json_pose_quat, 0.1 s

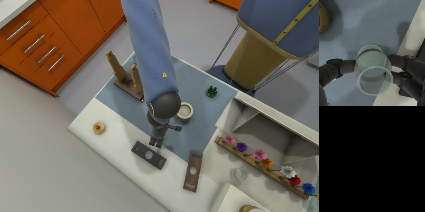R 816 -10 42, 0 1 -100, 87 50 1, 48, tips 0 -37 162, 15 36 164, -15 32 159. Base. Camera 885 102 782, -18 -27 -94, -76 65 -4
{"arm": {"position": [0.816, -0.010, 0.042], "rotation": [0.001, -0.500, -0.866, -0.004], "gripper": 0.048, "thumb": [0.000, -0.037, 0.162], "index": [0.015, 0.036, 0.164], "middle": [-0.015, 0.032, 0.159]}, "base": [0.000, 0.000, 0.000]}

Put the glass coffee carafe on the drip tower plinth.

{"arm": {"position": [0.816, -0.011, 0.058], "gripper": 0.033, "thumb": [0.000, -0.026, 0.159], "index": [0.015, 0.027, 0.161], "middle": [-0.015, 0.025, 0.157]}}
